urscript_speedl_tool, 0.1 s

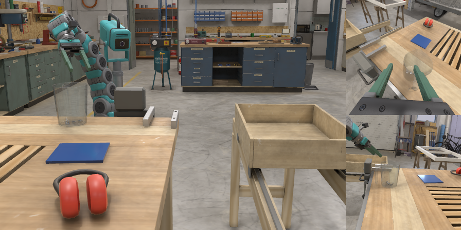R -350 165 1421, 43 63 -64, -82 -2 -57, 58. Camera 1241, 0 24 97, 100 1 0

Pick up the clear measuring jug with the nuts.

speedl(in_tool([-0.118, 0.131, -0.127, -0.18, 0.06, 0.20]), a=5)
rq_move(70)
